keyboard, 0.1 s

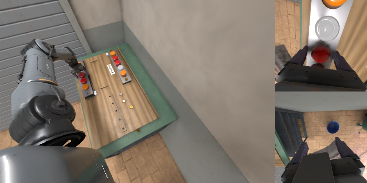R 358 564 -228, 0 100 0, 57 0 -82, 94. L -510 768 596, 1 100 0, 90 0 44, 84. Base. Head 55 61. Camera 831, 0 87 48, 100 0 0

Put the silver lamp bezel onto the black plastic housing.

L> d1 f3 x8
